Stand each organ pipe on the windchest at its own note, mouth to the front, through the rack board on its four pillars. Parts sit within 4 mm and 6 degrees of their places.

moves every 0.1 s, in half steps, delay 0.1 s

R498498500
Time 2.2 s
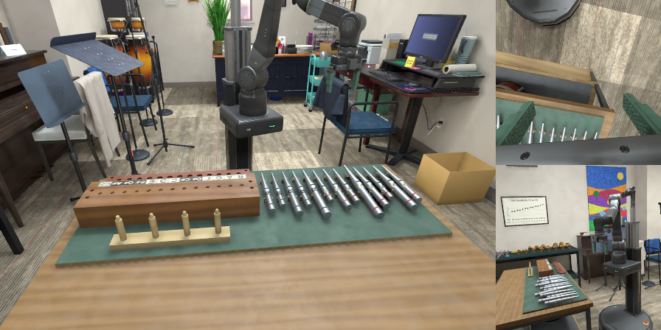C529 R593571530500600500592500538110e535471589

B504498499
B513493498
R498500498 B525487496
B536481493
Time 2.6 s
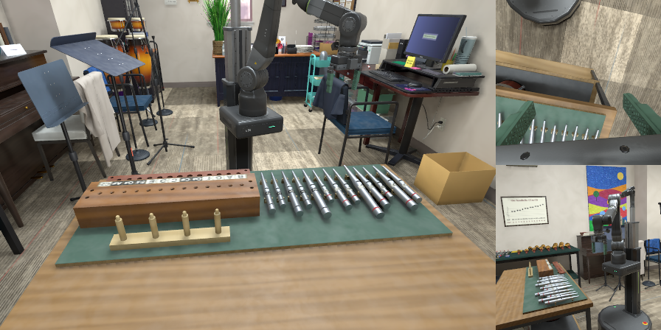C529 R592571526500600500592500538110e535471586

B545476491
B552473491
B555471491
B554471490
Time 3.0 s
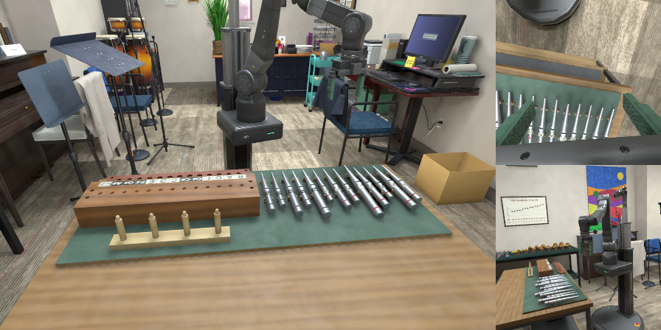C529 R588571501500600500593500536110e532471565

B551473490
B544477492
B535482494
B523488496
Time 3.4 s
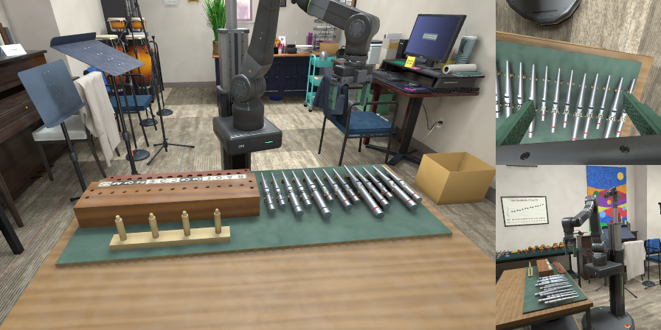C529 R582571475500600500594500533110e528471540

B511494498
hold
hold
hold
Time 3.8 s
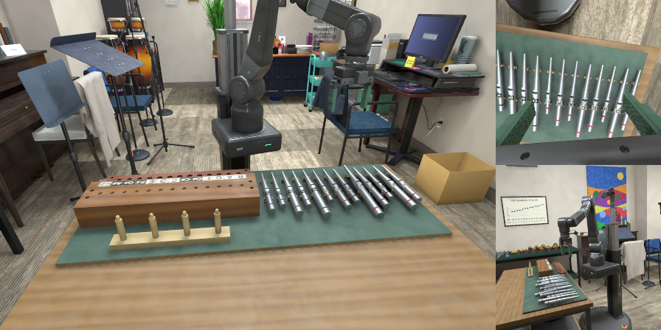C529 R581571471500600500594500533110e526470533

hold
hold
hold
hold
R498506502e500506500
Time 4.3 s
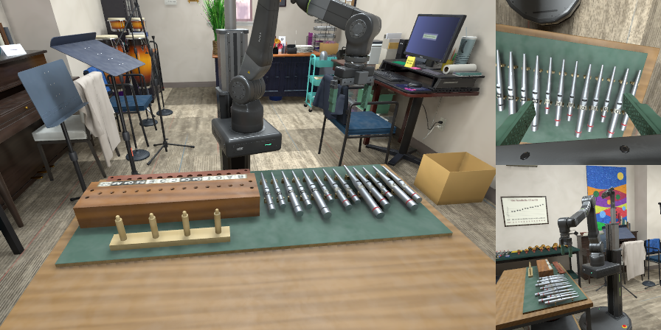C529 R581571470500600500594500533110e527471533

R498518500e500518500
R498532500e500534500
R498544500e502542500
R498552502e504544498
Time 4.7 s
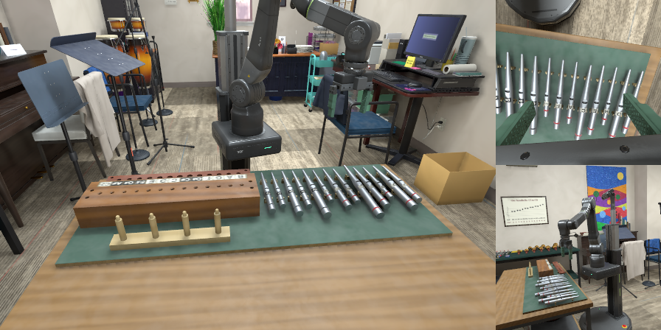C529 R581576470500600500594500533110e527474533

R498550502e504542498
R498542502e500542500
R498536500e498542502
R498538500e498542500
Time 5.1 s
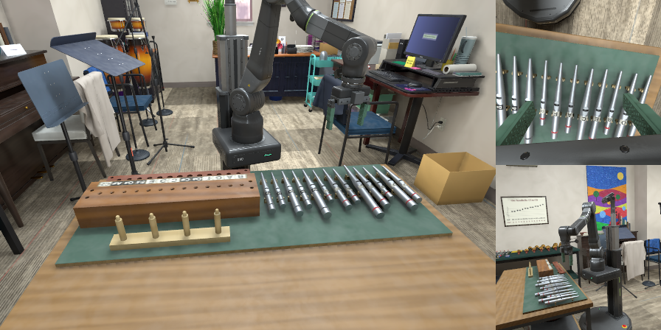C529 R581587470500600500594500533110e527484532

R498542502e500542500
R498540502e500542500
R498536500e498542500
R498528500e496540504
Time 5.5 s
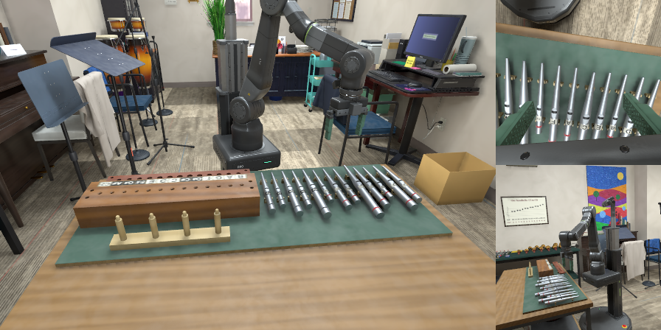C529 R581595470500600500594500533110e527493532

R498516502e496526504
hold
hold
hold
